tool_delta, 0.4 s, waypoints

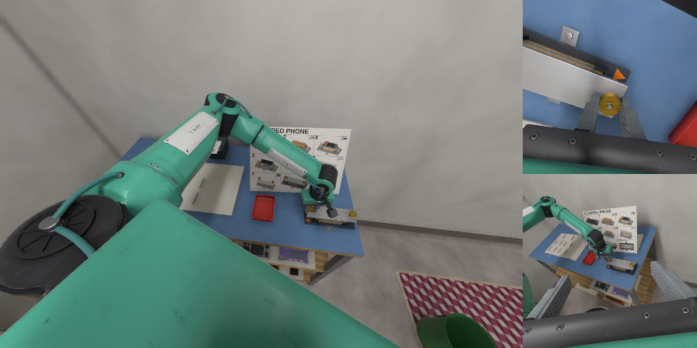R 512 186 3, -46 45 77, 89 18 42, 110. L 201 642 348, 1 100 2, -100 1 -7, 27. Base. Head 30 50. Camera 1559, 0 77 64, 100 0 0

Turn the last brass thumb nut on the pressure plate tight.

R500500500 L500500500500500516488 B500499500 E499500
